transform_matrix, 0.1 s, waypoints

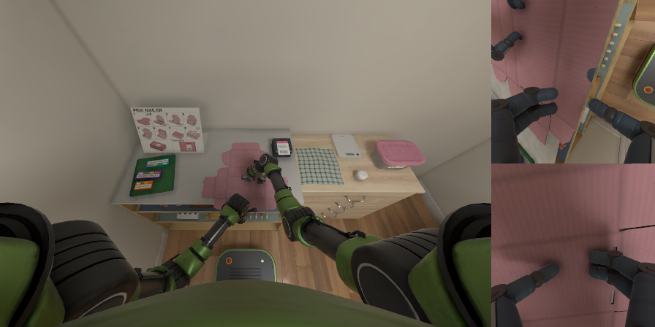R 556 -50 862, 1 -3 -100, -3 -100 3, 38, tips 0 -26 128, 12 28 131, -12 28 131. L 387 38 884, 54 8 -84, -83 -12 -54, 40, tips 0 30 130, 12 -28 131, -12 -28 131. Base. Head 0 57. Camera 99 1 1781, 54 0 -84, 0 -100 0
right matrix: 1.000 -0.030 0.006 0.556 -0.029 -0.999 -0.026 -0.050 0.007 0.025 -1.000 0.862; gripper: 0.038; thumb: 0.000 -0.026 0.128; index: 0.012 0.028 0.131; middle: -0.012 0.028 0.131
left matrix: 0.140 -0.830 0.539 0.387 -0.990 -0.117 0.076 0.038 0.000 -0.545 -0.839 0.884; gripper: 0.040; thumb: 0.000 0.030 0.130; index: 0.012 -0.028 0.131; middle: -0.012 -0.028 0.131
base: 0.000 0.000 0.000
head: 0.001 1.000

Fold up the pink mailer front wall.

right matrix: 0.999 -0.032 0.005 0.555 -0.032 -0.999 -0.041 -0.053 0.006 0.040 -0.999 0.855; gripper: 0.044; thumb: 0.000 -0.034 0.133; index: 0.012 0.029 0.131; middle: -0.012 0.027 0.131
left matrix: 0.132 -0.837 0.532 0.388 -0.991 -0.111 0.070 0.038 0.000 -0.536 -0.844 0.857; gripper: 0.041; thumb: 0.000 0.030 0.129
base: 0.000 -0.001 0.000
head: 0.003 1.000
